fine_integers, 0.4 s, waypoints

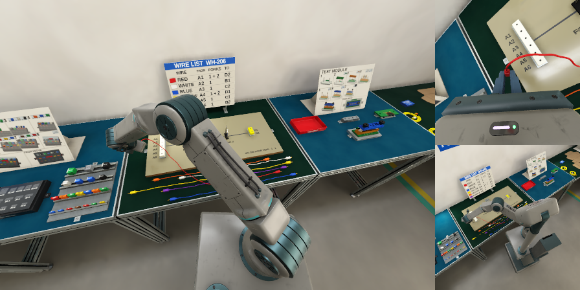R 476 559 983, 50 15 -85, -20 -94 -29, 11. Base. Camera -1 153 1604, 62 2 -78, 3 -100 0
47561,55903,98339,-27924,4016,-7174,1086,0,0,0

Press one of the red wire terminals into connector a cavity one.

60623,51107,96806,-28481,-2398,-10487,19,1,0,3
